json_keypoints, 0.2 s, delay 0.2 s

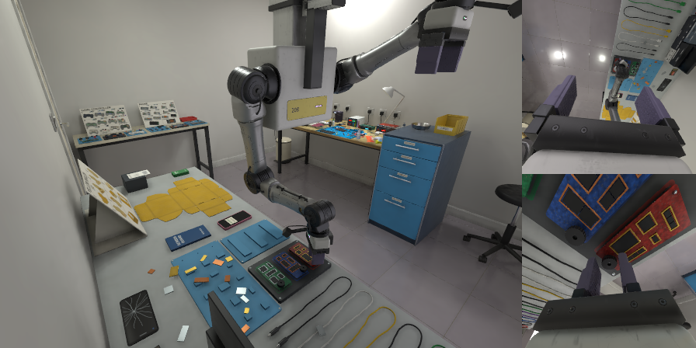R 324 -173 849, 1 0 -100, -84 53 0, 31. L 508 -52 1435, 0 0 -100, 0 -100 0, 94. Base. Camera 752 -704 1449, -74 54 -40, 59 80 -2
{"right": {"points": [323.5, -172.7, 968.7, 345.6, -186.3, 848.9, 302.7, -159.2, 848.6]}, "left": {"points": [508.1, -51.7, 1555.2, 508.0, -108.7, 1435.2, 507.9, 5.3, 1435.2]}, "base": [0.0, 0.0, 0.000]}

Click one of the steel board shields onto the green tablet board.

{"right": {"points": [314.9, -221.5, 986.7, 339.6, -223.5, 867.6, 300.3, -218.6, 866.0]}, "left": {"points": [508.0, -51.9, 1554.9, 508.0, -108.9, 1434.9, 507.9, 5.1, 1434.9]}}
